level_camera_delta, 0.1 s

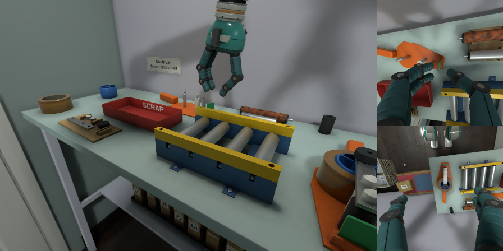R 218 -79 138, 0 100 -1, -79 0 61, 126, tips 0 -75 146, 12 74 147, -12 74 147. L 69 104 446, -9 98 17, 71 18 -68, 25, tips 0 22 145, 12 -20 147, -12 -20 146. Base. Camera 189, 0 42 91, 100 0 0

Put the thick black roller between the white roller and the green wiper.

R500500500 L525485492501471492510t500505500i500495500m500495500 B500500500
